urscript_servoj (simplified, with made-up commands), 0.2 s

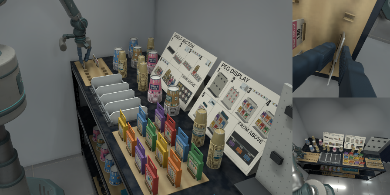R joints -37 65 85 10 27 -63, 517 391 49, 0 10 -100, -100 -2 0, 13. Torso joints 368. Base. Camera 255 -1256 746, 34 79 -51, 92 -38 2
servoj([-0.6455, 1.1393, 1.4805, 0.1784, 0.4657, -1.0997])
rq_move(218)
set_torso([0.368])
set_base([0.000, 0.000, 0.0000])

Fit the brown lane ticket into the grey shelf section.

servoj([-0.6452, 1.1641, 1.4668, 0.1831, 0.4529, -1.1048])
set_base([0.000, 0.000, -0.0001])
